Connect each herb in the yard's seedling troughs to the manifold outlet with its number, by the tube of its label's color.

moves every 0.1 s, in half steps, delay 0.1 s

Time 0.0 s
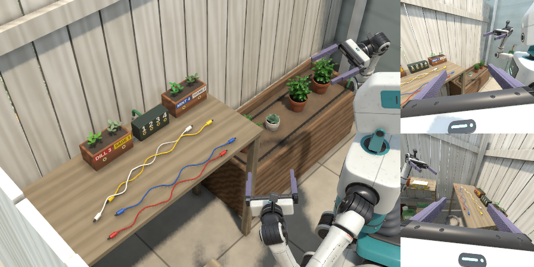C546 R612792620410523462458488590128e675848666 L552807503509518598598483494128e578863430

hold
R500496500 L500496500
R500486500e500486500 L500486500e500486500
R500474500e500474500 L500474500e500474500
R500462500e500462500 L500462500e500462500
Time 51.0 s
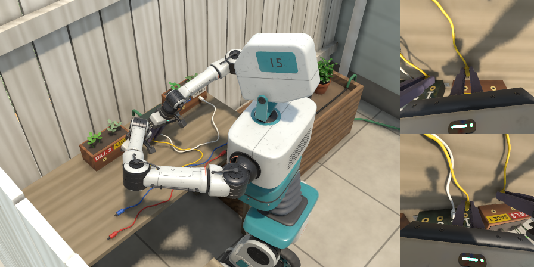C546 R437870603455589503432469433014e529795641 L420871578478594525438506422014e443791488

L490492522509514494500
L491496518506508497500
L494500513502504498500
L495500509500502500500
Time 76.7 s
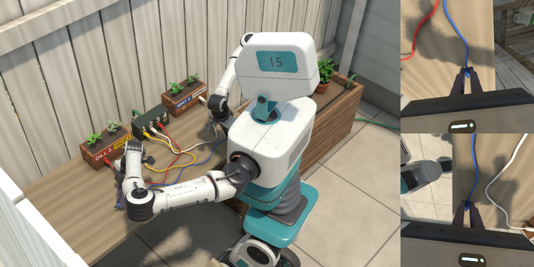C546 R524869607523594525428499569014e544782652 L416866517472594482558502419014e450786457

R488444510506466499500 L527424560505534505500
R484446515506464501500 L533440575507534507500
R477452520507464503500 L539464585509534507500
R472458523507464503500 L542484590509536505500
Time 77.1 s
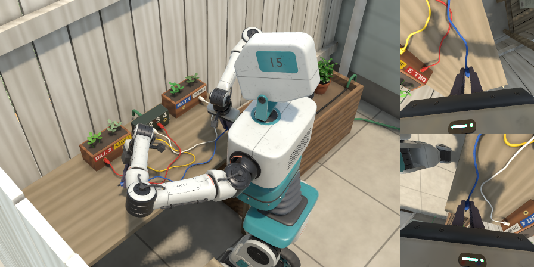C546 R522858609516593533414497551014e545775651 L421851527465593492539507408014e450780458

R466466528505464503500e523474504 L543498594511536502500
R461474533503464506500e528484509 L543504594513534502500
R457484536503464506500 L545504594512534500500
R455492536503464506500 L545506594512534498500e490498550
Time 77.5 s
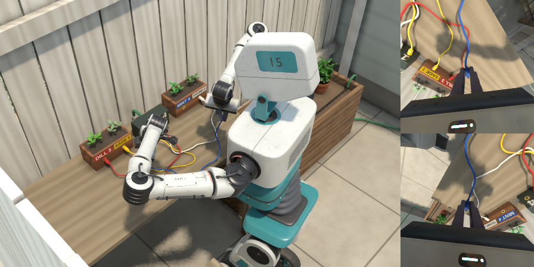C546 R514849615502592540403492522014e550770652 L431848549462592511510516402014e447778468

R456500538501464504500 L543506594510536498500e492494550
R455504536499464504500 L543506594510536498500
R455506536499464504500 L545506596510534496500
R454506536499464504500 L545504598510534496500
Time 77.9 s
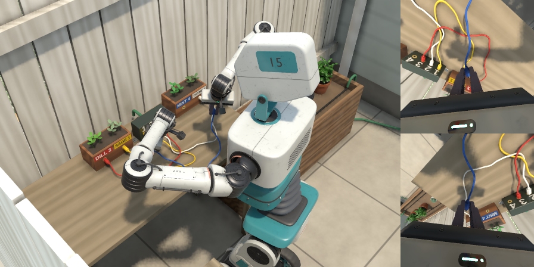C546 R506849623490591539401490498014e557772656 L440849567467591525487522403014e445778479

R454508538497464505500 L545504598507536495500
R456510538497464505500 L545504598505536495500
R458510538496464503500 L545506596504536497500
R455512536496464501500 L545506596504536497500e509510576
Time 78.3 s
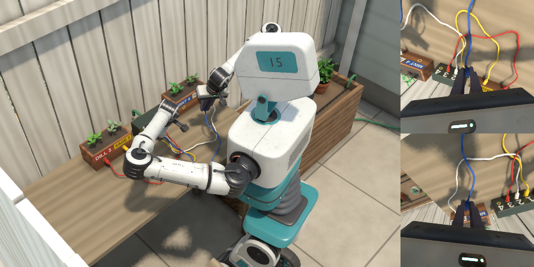C546 R495851632476592532406486469014e565777661 L451850591480591537461528412014e444780494

R457518534496462499500 L543510596502534498500
R459522533496462499500 L537516595502534498500
R467530532496464499500e513518506 L525532587502528498500
R472538527498468498500e507518505 L509546576502522500500
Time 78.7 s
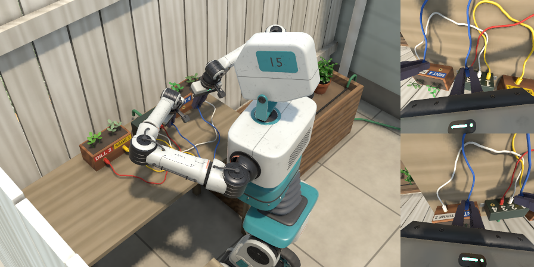C546 R486854638470593523416485447014e570782663 L459852610491591541442529424014e447784511

R477546520498476500500e501522504 L495556552502512500500
R482550515498486500500 L484556527
R490542510 L486548511
R495530505 L490534504
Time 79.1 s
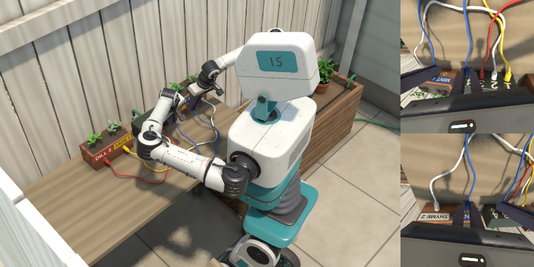C546 R480863644467593513429484432014e570786664 L461862624498590543432530433014e450792522

R496520503 L496520503
R498512502 L498514500
hold
hold
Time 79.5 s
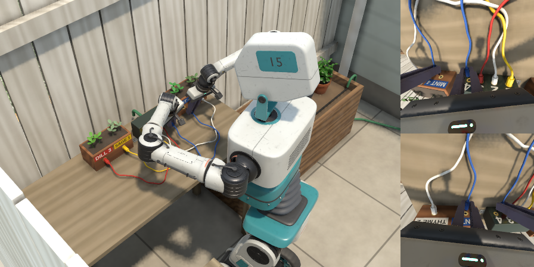C546 R479869645467593513429484431014e569788664 L459869625498590543432530433014e451796523

hold
R494500503 L496498503
R491502508 L491498508
R489502508 L492498510
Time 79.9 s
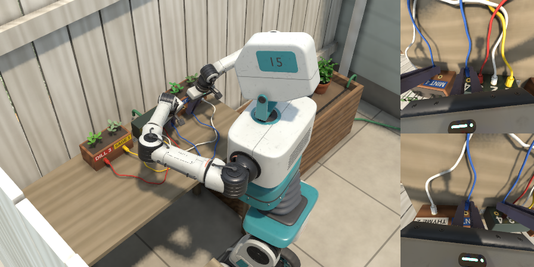C546 R478869646467593513429485431014e569788664 L458869626498590543432530433014e451796523

R490500510 L492500510
R490498510 L492500510
R490500510502498500500 L492500510500502502500
R488500512 L488498512502500502500
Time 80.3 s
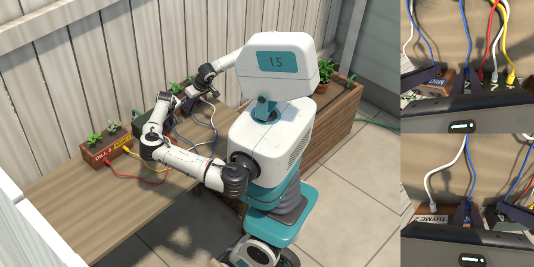C546 R476869648467593513430485431014e568789664 L456869628498590543432530433014e452796525

R484498515502500502500 L484498515503498504500
R485498517503502504500 L484498515
hold
hold
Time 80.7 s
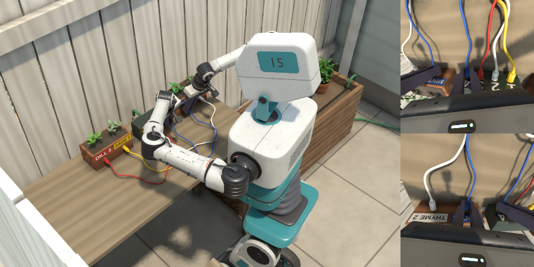C546 R476869649468594513430485430014e566789663 L456869628497591542432529433014e453797526

L488498510
R488500512 L486498511
R481498520505502505500 L479498518507498503500
R473498529505502507500 L472496527509498505500
R467498534508502509500 L467496530509496507500
R466496536 L463496535510496508500
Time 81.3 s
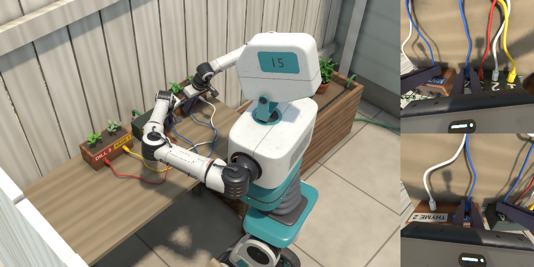C546 R475869649468594514429486431014e566789663 L455869629498590543432530433014e453797527

R464496537 L461496535
R467496534 L465496532
L465496532
R469496532 L467496530
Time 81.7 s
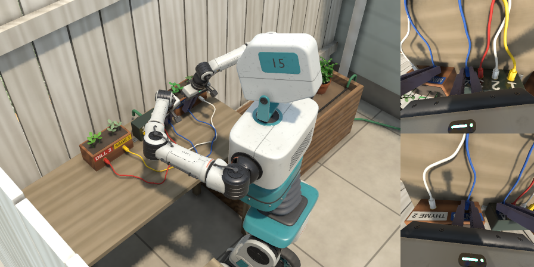C546 R475869650468594514429486431014e565789663 L455869630497590542432529433014e454798528

R479498522503500508500 L477496520507498503500
R490500510501500504500 L489498508504500501500
R496500503 L496500503504500501500
R502500498500500502500 L502500498502500500500
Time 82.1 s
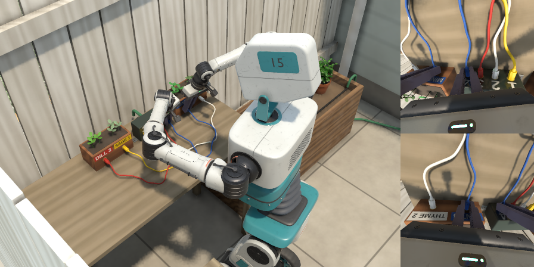C546 R475869650468594513430486430014e566789663 L455869630498591542432529433014e453797527

R502500498 L501500496
R502500498
hold
hold
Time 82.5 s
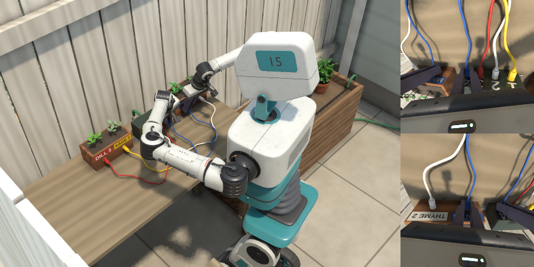C546 R475869650467594513430485430014e566789663 L455869630498590543432530433014e452797526

R504500497500500500512 L503500495500500500512
hold
L503500495
R503500495
hold
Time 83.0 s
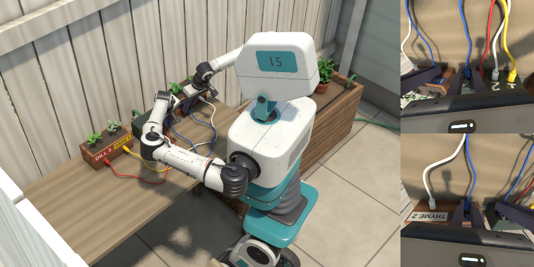C546 R475869649467594513430485430026e567789663 L455869629498590543432530433026e452797526

hold
R502496500 L500494498
R504484499 L501484494
R510468496 L502468487
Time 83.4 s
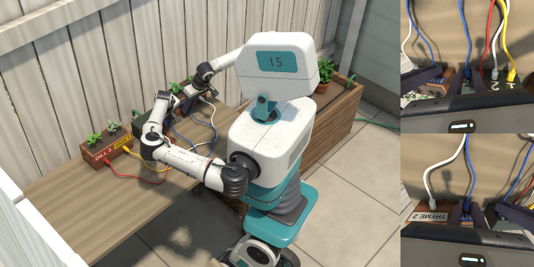C546 R475868649467594513430485430026e567789663 L455868629498590543432530433026e452797525

R517452493e518474501 L503454481498500502500
R527440489502500498500 L505440471493500505500
R542434483505500493500 L513434455488500510500
R555434478508500490534 L516436442484498515534
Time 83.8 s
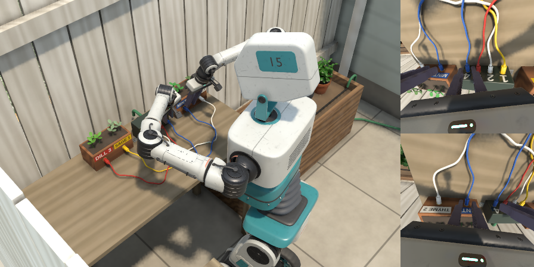C546 R480857647468594514430487430026e570784664 L456857623495591540431526432026e451791522

R565442475509500492500 L523444431483498517500
R569454474507502493500 L524454429483500517500e507436481
R565462475507502491500 L525462433484500515500
R553470479505500491500 L521472446486500513500
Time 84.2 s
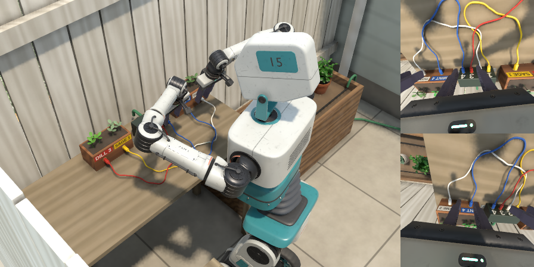C546 R494846642473594520429495430049e577778663 L461846609483594530429509430060e451777518

R538480485505500495500 L516480461489500508500
R525488492 L510488474493500505500
R513494494502500498500 L506492485
R508496497 L503496493498500500500
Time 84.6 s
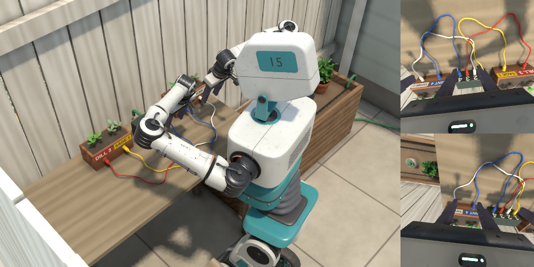C546 R502841639476594523429499430060e581776663 L464842601477594524429500430060e452770515

R502498500500500498500
R500500500 L500500500
hold
hold
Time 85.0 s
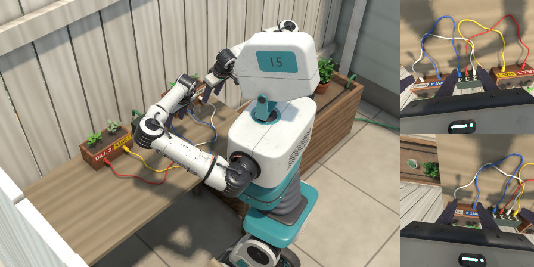C546 R502841639477594523429500430060e581776663 L464841601477595523429500430060e452770515

hold
hold
hold
hold
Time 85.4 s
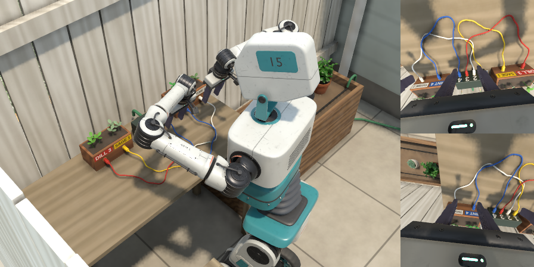C546 R502841638477595523429500430060e581776663 L464841600477595523429500430060e452770515

hold
hold
hold
hold
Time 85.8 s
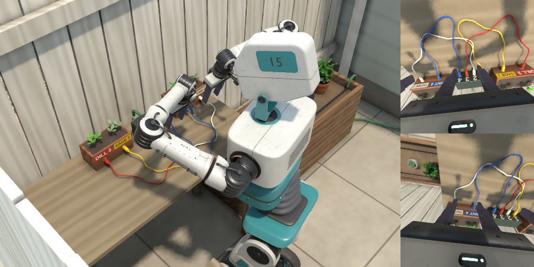C546 R502841638477595523429500430060e581776663 L464841600477595523429500430060e452770515

done
